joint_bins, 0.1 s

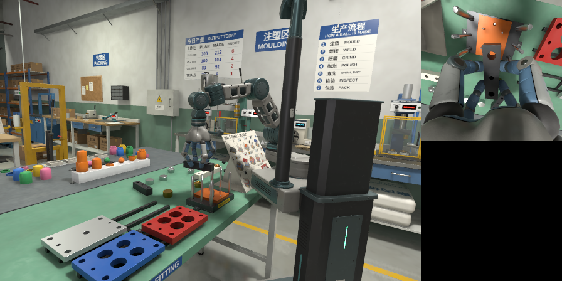R joints -8 -97 32 78 8 74 -1, 132 447 969, 5 -5 -100, -16 99 -6, 44, tips 0 -32 156, 31 0 156, 0 31 157, -32 0 156. Torso joints 578. Base. Camera -813 650 1207, 96 -26 -15, -25 -97 5

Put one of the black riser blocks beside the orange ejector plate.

124 124 131 121 125 133 147 46 128 128 128 128 128 128 128 128 128 128 128 128 128 128 128 128
